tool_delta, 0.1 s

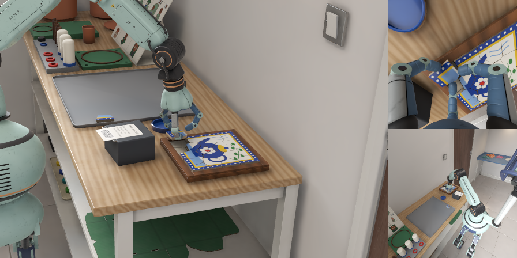R -3 769 1623, 17 98 6, 75 -9 -65, 40, tips 0 -32 133, 17 10 129, -27 17 133. Base. Camera 813, 2 42 91, 100 -4 0

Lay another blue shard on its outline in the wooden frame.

R496513504498500507485t500505498i500500500m506492497 B500500500
